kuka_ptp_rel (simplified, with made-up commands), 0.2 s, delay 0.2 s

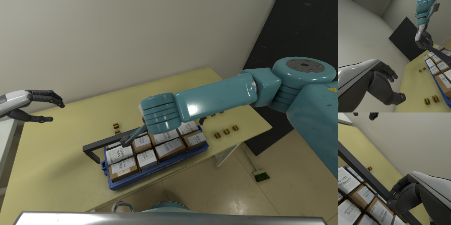R joints 88 8 -96 116 42 -88 86, 385 66 209, 5 -5 -100, 91 41 2, 15, tips 15 31 124, 22 61 125, 4 61 127. L joints -36 65 42 112 -55 48 120, 397 381 262, 35 -36 -87, -61 61 -50, 44, tips 15 -17 125, 21 -76 126, 4 -77 126. Torso joints 361. Base. Head 1 52. Camera 126 1 610, 62 1 -79, 2 -100 0

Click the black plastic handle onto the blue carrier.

R: GRIP(0.4)
L: GRIP(44.5)
